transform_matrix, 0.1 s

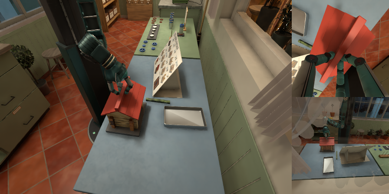R 331 -100 205, -1 6 -100, -88 -48 -2, 12, tips 0 -26 153, 7 4 152, -8 5 150. Base. Camera 747 -400 666, -46 53 -71, 77 63 -3
matrix: 0.482 -0.876 -0.014 0.331 -0.874 -0.482 0.063 -0.100 -0.062 -0.018 -0.998 0.205; gripper: 0.012; thumb: 0.000 -0.026 0.153; index: 0.007 0.004 0.152; middle: -0.008 0.005 0.150
base: 0.000 0.000 0.000

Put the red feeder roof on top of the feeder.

matrix: 0.483 -0.875 -0.008 0.332 -0.874 -0.483 0.060 -0.101 -0.056 -0.023 -0.998 0.200; gripper: 0.000; thumb: 0.000 -0.014 0.148; index: 0.001 -0.004 0.147; middle: -0.007 0.001 0.148
